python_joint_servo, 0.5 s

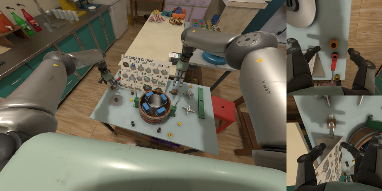R joints 101 6 -132 45 -68 38 -42, 689 -173 206, -5 1 -100, -99 11 5, 41, tips 0 -33 145, 23 98 133, 0 26 147, -23 100 132. L joints 85 29 -126 42 -58 26 7, 653 393 63, -2 -4 -100, 26 96 -4, 75, tips 0 47 145, 23 -96 134, 0 -46 147, -23 -102 129. Torso joints 762. Base. Camera 128 12 736, 55 8 -83, 14 -99 0
right.servo_j([1.757, 0.104, -2.312, 0.790, -1.182, 0.668, -0.729])
right.gripper.move(0.041)
right.move_thumb(0.000, -0.033, 0.145)
right.move_index(0.023, 0.098, 0.133)
right.move_middle(0.000, 0.026, 0.147)
right.move_ring(-0.023, 0.100, 0.132)
left.servo_j([1.484, 0.498, -2.204, 0.738, -1.020, 0.462, 0.121])
left.gripper.move(0.075)
left.move_thumb(0.000, 0.047, 0.145)
left.move_index(0.023, -0.096, 0.134)
left.move_middle(0.000, -0.046, 0.147)
left.move_ring(-0.023, -0.102, 0.129)
torso.move(0.762)
base.move(0.000, 0.000, 0.000)

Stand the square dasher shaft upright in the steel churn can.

right.servo_j([1.723, 0.133, -2.337, 0.766, -1.146, 0.660, -0.758])
right.gripper.move(0.035)
right.move_thumb(0.000, -0.028, 0.145)
right.move_index(0.023, 0.102, 0.129)
right.move_middle(0.000, 0.025, 0.147)
right.move_ring(-0.023, 0.103, 0.129)
left.servo_j([1.484, 0.498, -2.205, 0.736, -1.020, 0.464, 0.120])
left.gripper.move(0.076)
left.move_thumb(0.000, 0.048, 0.145)
left.move_index(0.023, -0.101, 0.130)
